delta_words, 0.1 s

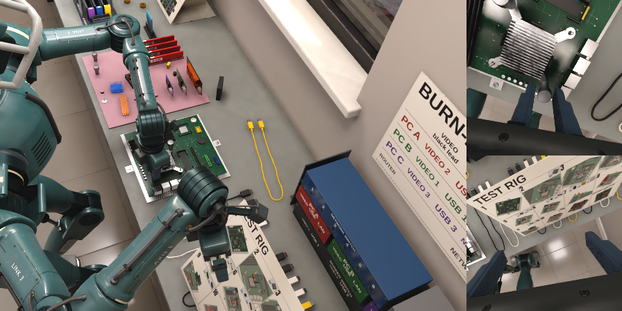R 54 808 382, 17 98 4, 22 0 -98, 110. L -108 1104 744, 0 100 0, 58 0 -81, 25. Base. Camera 1170, 9 80 59, 99 -11 0

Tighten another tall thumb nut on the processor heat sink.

R up 1 L ccw 28 close 25 B500500500
